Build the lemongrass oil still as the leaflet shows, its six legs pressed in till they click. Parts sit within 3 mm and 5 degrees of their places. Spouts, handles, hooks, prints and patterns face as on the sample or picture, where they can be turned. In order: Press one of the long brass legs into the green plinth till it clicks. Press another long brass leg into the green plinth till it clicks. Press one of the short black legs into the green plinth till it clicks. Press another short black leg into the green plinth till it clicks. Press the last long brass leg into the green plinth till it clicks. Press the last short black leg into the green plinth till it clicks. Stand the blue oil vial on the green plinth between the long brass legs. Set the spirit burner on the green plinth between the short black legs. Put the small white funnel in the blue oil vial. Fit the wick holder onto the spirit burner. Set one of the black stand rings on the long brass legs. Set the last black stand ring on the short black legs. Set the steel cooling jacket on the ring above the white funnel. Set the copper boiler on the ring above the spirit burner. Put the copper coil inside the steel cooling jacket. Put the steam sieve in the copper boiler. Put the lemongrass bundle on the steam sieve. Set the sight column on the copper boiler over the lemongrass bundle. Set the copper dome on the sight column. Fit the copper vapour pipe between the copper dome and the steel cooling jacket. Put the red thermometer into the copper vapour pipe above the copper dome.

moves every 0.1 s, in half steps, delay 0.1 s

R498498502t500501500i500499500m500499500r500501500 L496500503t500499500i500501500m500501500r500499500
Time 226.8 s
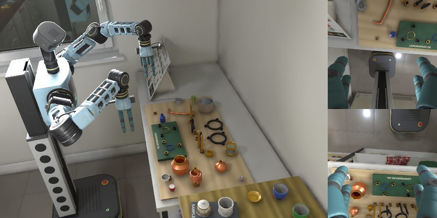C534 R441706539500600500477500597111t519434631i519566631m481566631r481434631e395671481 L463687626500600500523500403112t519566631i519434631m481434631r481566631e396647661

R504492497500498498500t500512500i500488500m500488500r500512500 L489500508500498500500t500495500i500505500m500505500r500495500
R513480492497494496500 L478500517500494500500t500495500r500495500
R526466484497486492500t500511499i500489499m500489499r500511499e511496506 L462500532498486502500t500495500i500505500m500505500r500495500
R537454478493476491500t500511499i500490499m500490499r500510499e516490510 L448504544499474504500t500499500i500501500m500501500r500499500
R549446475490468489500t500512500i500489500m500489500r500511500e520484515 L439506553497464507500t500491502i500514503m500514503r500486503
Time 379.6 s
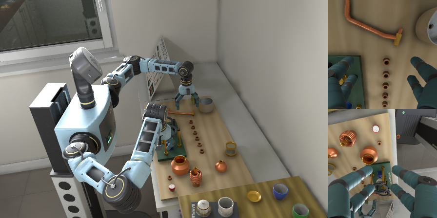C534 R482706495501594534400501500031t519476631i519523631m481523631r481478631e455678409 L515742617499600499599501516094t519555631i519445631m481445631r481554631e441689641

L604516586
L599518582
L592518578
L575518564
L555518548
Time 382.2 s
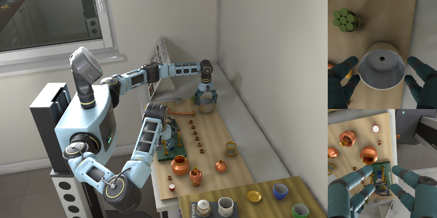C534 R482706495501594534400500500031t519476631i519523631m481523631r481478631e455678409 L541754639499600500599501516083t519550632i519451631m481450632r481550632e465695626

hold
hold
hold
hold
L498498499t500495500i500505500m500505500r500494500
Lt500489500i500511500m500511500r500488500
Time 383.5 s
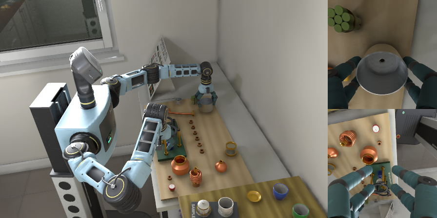C534 R482706495501594534400500500031t519476631i519523631m481523631r481478631e455678409 L541756639499600500599501516067t519541631i519458631m481458631r481541631e465696626

L497484497
L494470494
L484448480
L472432459
L459422435
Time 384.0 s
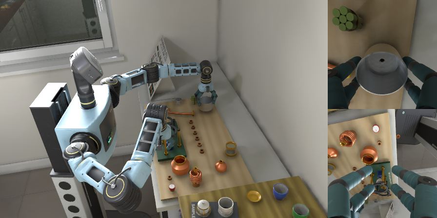C534 R482706495500594534400500500031t519476631i519523631m481523631r481478631e455678409 L540753638499600500599501516066t519540631i519458631m481458631r481540631e464695627

L446422418
L436428404
L430434396
L427440391
L426444388
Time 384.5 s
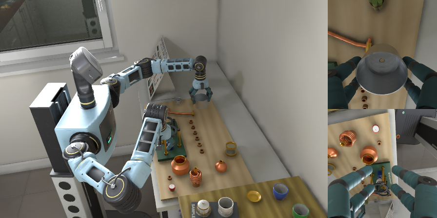C534 R482706495500594534400500500031t519476631i519523631m481523631r481478631e455678409 L531739622500600501599500516066t519540631i519458631m481458631r481540631e455691635

L425448386
L425452386
L425456386
L425458386
L423462385e518490491
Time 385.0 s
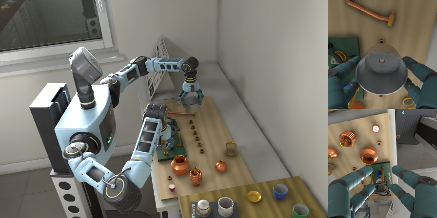C534 R482706495500594534400500500031t519476631i519523631m481523631r481478631e455678409 L517729600501600501599499516066t519540631i519458631m481458631r481540631e451689637

L424464383e526490486
L424466383e534492480
L424470383e546492471
L422474382
L424478383
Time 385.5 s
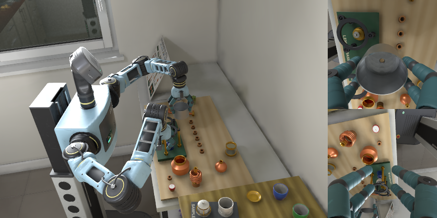C534 R482706495500594534400500500031t519476631i519523631m481523631r481478631e455678409 L502722577500600501599499516066t519540631i519458631m481458631r481540631e456687634

L426488390
L434496402
L448508423
L463514447
L479514469
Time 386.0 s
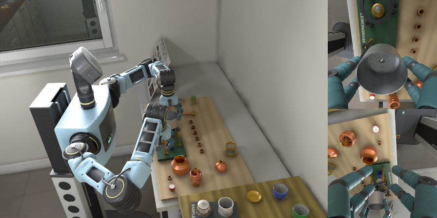C534 R482706495500594534400500500031t519476631i519523631m481523631r481478631e455678409 L489720557500600501599500516066t519540631i519458631m481458631r481540631e467687626

L488508485499500502500
hold
hold
L498498499
hold
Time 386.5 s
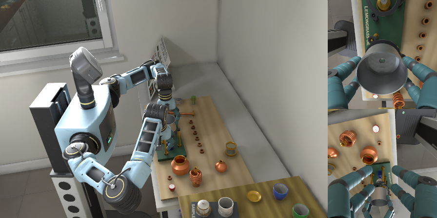C534 R482706495501594534400500500031t519476631i519523631m481523631r481478631e455678409 L487722553499600500599501516066t519540631i519458631m481458631r481540631e469688624

hold
hold
hold
L499500502
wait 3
L497504501498500499500
L497508501
L497512501
